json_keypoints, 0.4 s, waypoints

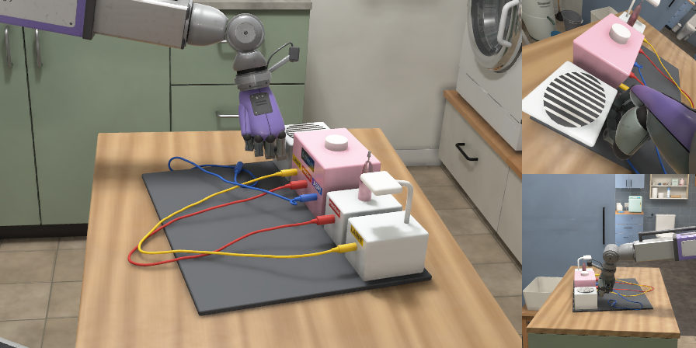R 714 -92 42, 11 31 -95, 17 -94 -29, 0, tips 16 43 101, 21 51 100, 7 33 71, -8 29 65, -17 31 58. Base. Camera 541 -1441 675, 10 89 -44, 99 -9 4
{"arm": {"points": [701.1, -128.5, 155.5, 712.5, -82.2, 44.9, 715.9, -101.1, 39.2], "thumb": [15.6, 43.4, 100.9], "index": [20.9, 51.3, 100.0], "middle": [6.9, 32.8, 71.2], "ring": [-8.2, 28.9, 65.4], "little": [-17.5, 30.8, 57.8]}, "base": [0.0, 0.0, 0.000]}

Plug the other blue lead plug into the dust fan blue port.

{"arm": {"points": [660.5, -117.6, 158.4, 678.6, -85.2, 43.3, 688.1, -112.4, 40.8], "thumb": [16.3, 28.0, 104.0], "index": [18.9, 68.2, 104.6], "middle": [5.9, 36.1, 87.2], "ring": [-8.4, 31.5, 77.9], "little": [-17.2, 31.9, 66.4]}, "base": [0.1, -0.1, 0.000]}
